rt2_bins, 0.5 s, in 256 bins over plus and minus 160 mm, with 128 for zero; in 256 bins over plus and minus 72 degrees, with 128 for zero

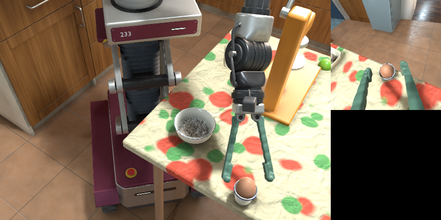R 671 160 85, 67 -11 -73, -17 -99 -1, 77. Camera 1019 -88 709, -67 12 -73, 18 98 0

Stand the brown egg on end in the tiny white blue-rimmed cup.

0 101 132 183 128 128 128 27
